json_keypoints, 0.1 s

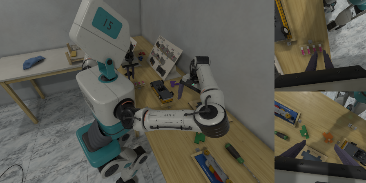R 399 -299 934, 0 0 -100, 0 100 0, 128. L 362 233 854, 1 0 -100, -93 36 -1, 24. Base. Camera -156 -571 1506, 44 62 -65, 79 -61 -5
{"right": {"points": [399.3, -299.0, 1053.7, 399.2, -372.8, 933.6, 399.2, -224.8, 933.8]}, "left": {"points": [361.5, 233.7, 973.8, 341.5, 241.2, 853.7, 383.0, 225.2, 854.0]}, "base": [0.0, 0.0, 0.000]}

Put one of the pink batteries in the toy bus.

{"right": {"points": [399.4, -298.9, 1053.9, 399.4, -372.9, 933.9, 399.4, -224.9, 933.9]}, "left": {"points": [360.3, 235.2, 958.8, 339.9, 242.1, 838.7, 381.8, 227.1, 839.0]}, "base": [0.2, 0.1, 0.000]}
